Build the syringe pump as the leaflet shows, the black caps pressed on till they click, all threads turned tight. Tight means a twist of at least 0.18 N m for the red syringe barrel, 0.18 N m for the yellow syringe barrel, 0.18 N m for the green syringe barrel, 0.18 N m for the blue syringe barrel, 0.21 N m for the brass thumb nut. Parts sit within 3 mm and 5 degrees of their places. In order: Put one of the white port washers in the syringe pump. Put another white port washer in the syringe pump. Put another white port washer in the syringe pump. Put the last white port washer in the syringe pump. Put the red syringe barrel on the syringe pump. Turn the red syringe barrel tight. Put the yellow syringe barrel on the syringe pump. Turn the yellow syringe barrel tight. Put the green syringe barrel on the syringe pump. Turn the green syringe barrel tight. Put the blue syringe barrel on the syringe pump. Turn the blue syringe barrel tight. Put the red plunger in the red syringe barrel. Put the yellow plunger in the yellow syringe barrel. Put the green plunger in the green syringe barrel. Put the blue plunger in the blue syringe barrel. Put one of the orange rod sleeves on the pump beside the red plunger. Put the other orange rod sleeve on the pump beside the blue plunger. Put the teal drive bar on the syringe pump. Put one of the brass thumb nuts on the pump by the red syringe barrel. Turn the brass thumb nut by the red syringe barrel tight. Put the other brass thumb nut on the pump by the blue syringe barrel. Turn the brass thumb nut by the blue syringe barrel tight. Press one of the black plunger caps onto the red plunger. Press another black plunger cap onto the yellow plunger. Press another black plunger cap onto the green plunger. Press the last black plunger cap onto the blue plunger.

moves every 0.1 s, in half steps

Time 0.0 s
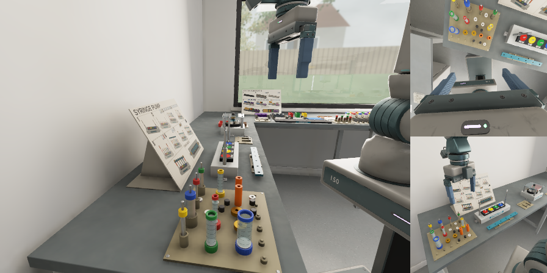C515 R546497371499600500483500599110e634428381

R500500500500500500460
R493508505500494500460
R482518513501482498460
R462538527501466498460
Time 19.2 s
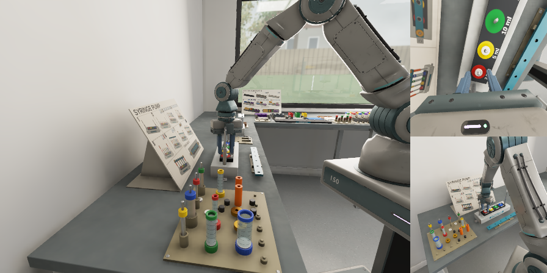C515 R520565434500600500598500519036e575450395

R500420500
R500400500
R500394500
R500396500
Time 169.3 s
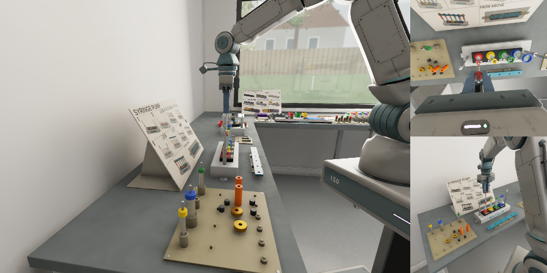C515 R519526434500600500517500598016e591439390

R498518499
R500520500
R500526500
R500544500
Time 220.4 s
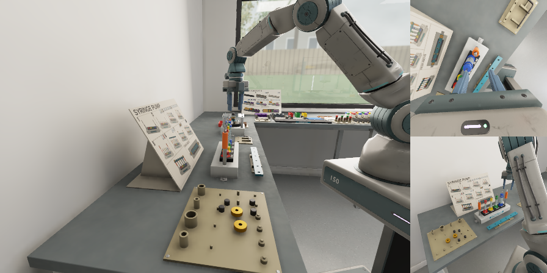C515 R535530480499600500591501542046e577450405

R556528410501550498500
R554544413498548499500
R552560421498546499500
R546570427498542499500
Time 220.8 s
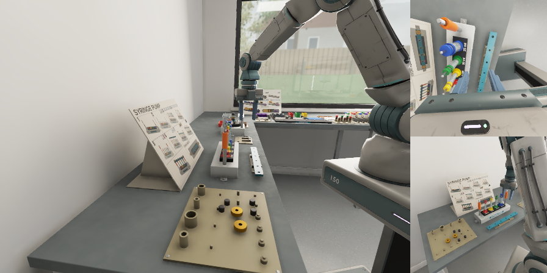C515 R547540461500600500600500505046e585442393

R541580433501538498500e501496464
R536584442501532498500e489506474
R526592460500522500500e473518492
R514594478500512500500
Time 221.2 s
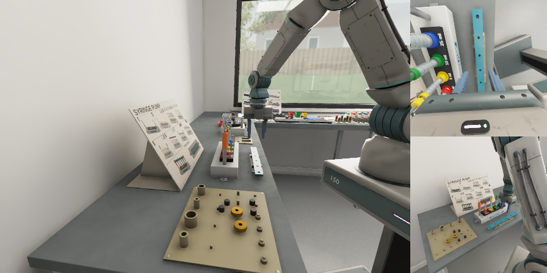C515 R554558451500600500599500485046e583443388

R506590494500506500500
R501576498
R501554498
R500532500
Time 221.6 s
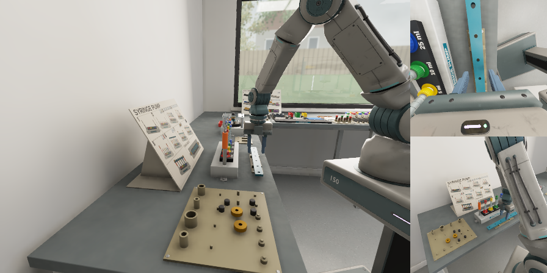C515 R554572450500600500599500483046e575449392

R500514500
hold
hold
hold
R501514498
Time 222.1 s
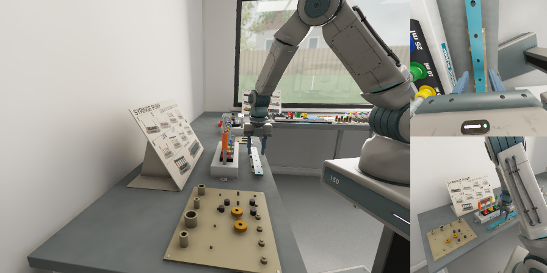C515 R554573450500600500599500484046e574450393

R501530498
R501536498
R500530500
R503516499500502500500
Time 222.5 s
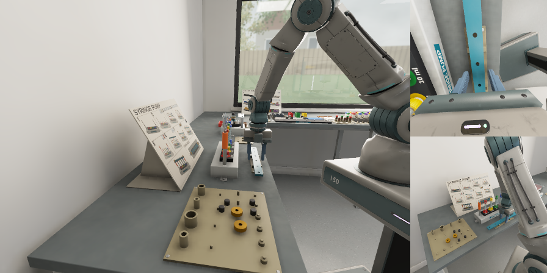C515 R554580450500600500599500483046e572453396

hold
R500500500500500500500
R500500500500500500460
R500500500500500500460
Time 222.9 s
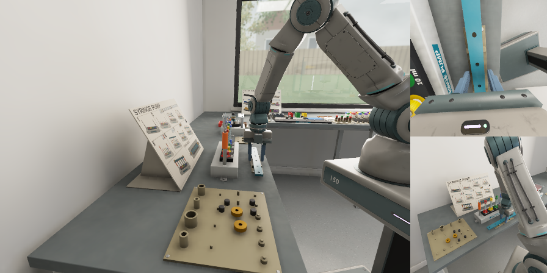C515 R554580450500600500599500483028e571453396

R500500500500500500460
hold
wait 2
R500488500
R500474500
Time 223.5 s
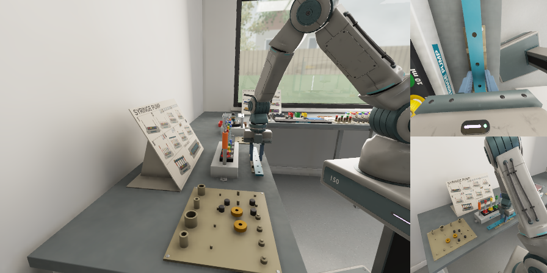C515 R554580450500600500599500483027e571453396

R500450500
R498428499
R496410500
R492404502
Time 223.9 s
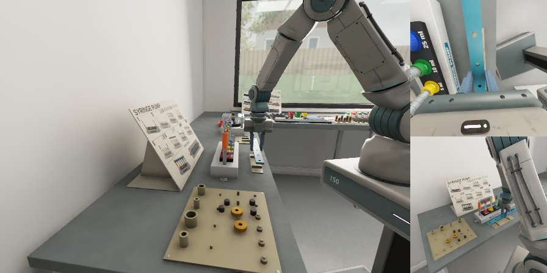C515 R554566450500600500599500483027e578447390

R477404506
R461410509
R447416510
R439422512
